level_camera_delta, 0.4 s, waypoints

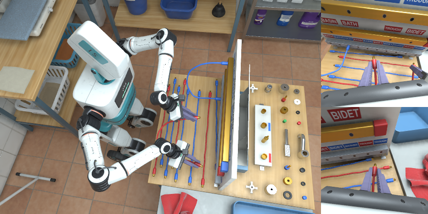R 80 1264 270, 61 78 -16, -40 14 -90, 16. L 73 1163 486, 62 78 -5, 9 -13 -99, 16. Base. Camera 2159, -7 90 43, 100 8 0

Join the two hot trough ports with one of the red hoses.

R538514510503473497485 L564506431496528497484 B500500500
